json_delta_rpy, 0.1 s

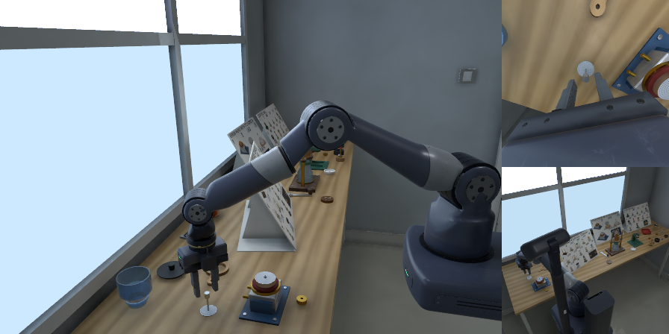R 649 207 850, 0 -1 -100, -71 -70 0, 37. Base. Camera 302 924 1420, 28 -91 -31, -96 -28 -4

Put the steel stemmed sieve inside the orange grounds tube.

{"arm": {"position": {"x": -0.2, "y": 0.3, "z": -2.7}}}
